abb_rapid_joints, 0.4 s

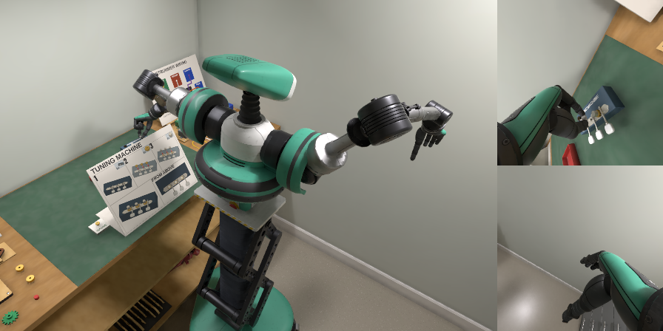R joints 15 147 -28 112 -28 35 163, 391 -450 418, 0 0 -100, 100 0 0, 96, tips 15 -12 123, 21 106 124, 4 106 125, -13 107 122, -28 104 102. L joints 2 96 -53 72 65 -63 83, 127 768 77, -51 -3 -86, 6 -100 0, 2, tips 15 -34 124, 16 -56 126, 6 -45 64, -10 -41 58, -22 -41 52. Torso joints 401. Base. Camera -755 -535 1092, 64 45 -62, 60 -80 5
T_ROB_R: MoveAbsJ [15.4,146.9,-28.4,112.1,-27.7,34.8,163.2], vmax, fine, tool0;
T_ROB_R: g_MoveTo 96.0;
T_ROB_R: Set_thumb [14.9,-12.0,123.1];
T_ROB_R: Set_index [21.1,105.6,124.2];
T_ROB_R: Set_middle [3.9,106.3,125.3];
T_ROB_R: Set_ring [-12.5,106.7,121.6];
T_ROB_R: Set_little [-28.2,104.4,102.2];
T_ROB_L: MoveAbsJ [1.8,96.5,-52.8,72.3,64.9,-63.3,83.5], vmax, fine, tool0;
T_ROB_L: g_MoveTo 1.6;
T_ROB_L: Set_thumb [14.8,-34.0,124.5];
T_ROB_L: Set_index [16.3,-56.4,125.8];
T_ROB_L: Set_middle [6.2,-44.8,64.4];
T_ROB_L: Set_ring [-10.3,-41.5,57.6];
T_ROB_L: Set_little [-21.7,-40.9,52.3];
Set_torso [401.4];
Set_base [0.0,0.0,0.0];

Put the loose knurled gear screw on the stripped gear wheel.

T_ROB_L: MoveAbsJ [2.0,98.0,-53.0,73.4,66.0,-63.4,83.1], vmax, fine, tool0;
T_ROB_L: g_MoveTo 0.0;
T_ROB_L: Set_thumb [16.8,-42.0,122.5];
T_ROB_L: Set_index [17.3,-48.4,123.8];
T_ROB_L: Set_middle [6.2,-44.8,64.2];
T_ROB_L: Set_ring [-10.5,-41.7,57.5];
T_ROB_L: Set_little [-21.2,-40.4,52.5];
Set_base [0.1,0.0,0.0];
